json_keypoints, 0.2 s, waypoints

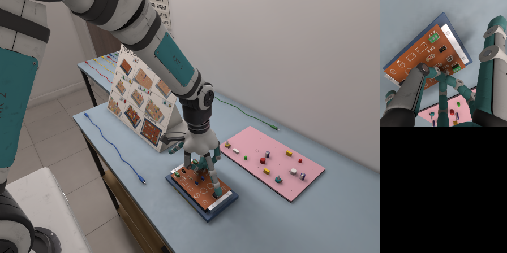R 519 84 847, 0 -2 -100, 100 -1 0, 0, tips 0 -7 134, 110 -36 131, 7 6 135, -6 6 136, -113 -37 129. Base. Camera 195 -317 1403, 47 64 -61, 77 -63 -7
{"arm": {"points": [519.6, 86.7, 967.3, 509.0, 84.0, 847.4, 529.0, 83.7, 847.3], "thumb": [0.0, -6.5, 133.7], "index": [110.4, -35.9, 131.5], "middle": [6.6, 6.3, 135.0], "ring": [-6.1, 5.7, 135.5], "little": [-112.8, -36.7, 129.2]}, "base": [0.0, 0.0, 0.000]}

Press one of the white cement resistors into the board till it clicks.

{"arm": {"points": [519.3, 86.7, 966.4, 508.7, 84.0, 846.5, 528.7, 83.7, 846.4], "thumb": [0.0, -3.6, 131.9], "index": [110.4, -35.9, 130.5], "middle": [2.5, 3.9, 132.3], "ring": [-2.0, 2.5, 132.9], "little": [-110.8, -35.7, 131.2]}, "base": [0.0, -0.1, 0.000]}
